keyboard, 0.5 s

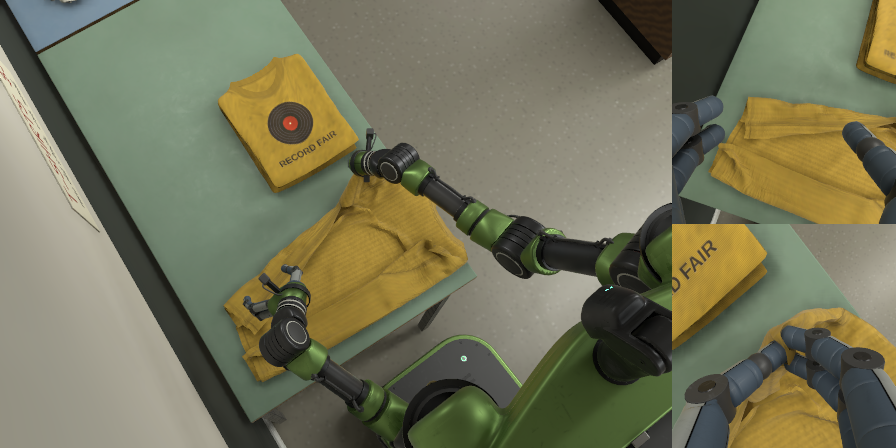R 56 1761 707, 0 93 36, 100 0 -1, 0, tips 0 -5 146, 12 6 147, -12 6 148. L -166 1564 339, -45 79 42, 69 0 72, 89, tips 0 54 146, 12 -52 147, -12 -52 147. Base. Camera 2715, -1 96 29, 100 1 0

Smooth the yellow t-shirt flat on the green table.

R> d28 s46 k2 q2
